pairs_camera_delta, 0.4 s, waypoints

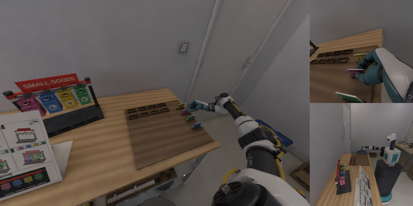R 239 51 746, -85 51 12, -28 -64 71, 5, tips 15 37 125, 24 57 125, 6 57 125, -10 40 66, -21 39 59. Base. Head -31 33. Camera 539, 6 -78 -62

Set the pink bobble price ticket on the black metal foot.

position x=+0 y=-5 z=-4 grip=-5 thumb thumb_x=+0 thumb_y=+7 thumb_z=-2 index index_x=-1 index_y=-4 index_z=-1 middle middle_x=+0 middle_y=-3 middle_z=-1 ring ring_x=+0 ring_y=+0 ring_z=+0 little little_x=+0 little_y=+0 little_z=+0 | base forward=+0 left=+0 turn_left=+0.0
